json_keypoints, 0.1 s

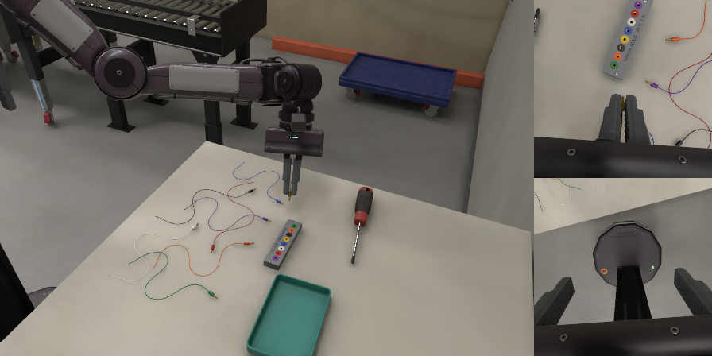R 307 11 316, 0 0 -100, 0 -100 0, 110. L 603 394 67, 18 -37 -91, -90 -43 0, 4. Camera 918 -193 624, -42 66 -63, 84 55 2
{"right": {"points": [307.7, 10.9, 435.5, 307.5, 75.5, 315.3, 307.5, -54.5, 315.7]}, "left": {"points": [582.1, 438.0, 176.6, 592.3, 388.9, 66.9, 614.1, 399.4, 66.9]}}

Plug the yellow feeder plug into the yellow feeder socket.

{"right": {"points": [307.6, 10.7, 435.5, 307.5, 75.5, 315.4, 307.5, -54.5, 315.6]}, "left": {"points": [606.0, 396.5, 185.7, 606.6, 366.3, 69.1, 625.4, 373.1, 69.2]}}
